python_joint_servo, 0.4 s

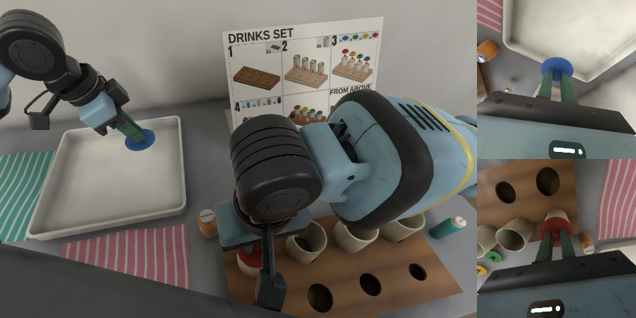R joints 112 10 -84 123 88 -97 86, 311 12 120, -1 0 -100, -43 90 0, 16. L joints 108 70 -73 119 90 -79 -2, 476 299 150, 21 -24 -95, 77 64 1, 17. Torso joints 392. Base. Head 12 52. Camera 193 16 488, 60 13 -79, 21 -98 0
right.servo_j([1.958, 0.182, -1.469, 2.141, 1.536, -1.691, 1.505])
right.gripper.move(0.016)
left.servo_j([1.877, 1.222, -1.277, 2.071, 1.576, -1.384, -0.039])
left.gripper.move(0.017)
torso.move(0.392)
base.move(0.000, 0.000, 0.000)
head.move(0.210, 0.906)

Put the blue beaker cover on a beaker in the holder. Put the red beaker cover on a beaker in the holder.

right.gripper.move(0.039)
left.gripper.move(0.014)
head.move(0.212, 0.906)
